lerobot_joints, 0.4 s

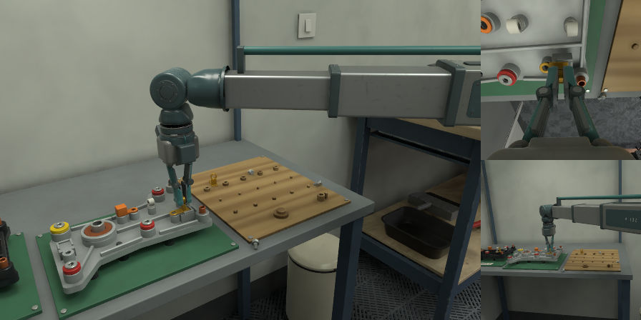R joints 42 90 164 164 1 -90 -132, 636 -526 87, 0 1 -100, -100 0 0, 5. Torso joints 657. Base. Camera 916 139 464, -50 -78 -38, -84 55 -1
{"j1.pos": 42.1, "j2.pos": 89.7, "j3.pos": 164.1, "j4.pos": 164.1, "j5.pos": 0.5, "j6.pos": -90.0, "j7.pos": -132.0, "grip.pos": 6, "t1.pos": 657.0, "forward.pos": 0.0, "left.pos": 0.0, "turn_left.pos": 0.0}

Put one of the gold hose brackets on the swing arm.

{"j1.pos": 41.9, "j2.pos": 89.5, "j3.pos": 161.6, "j4.pos": 161.6, "j5.pos": -0.2, "j6.pos": -89.0, "j7.pos": -131.8, "grip.pos": 0, "t1.pos": 657.0, "forward.pos": -0.1, "left.pos": 0.0, "turn_left.pos": 0.0}
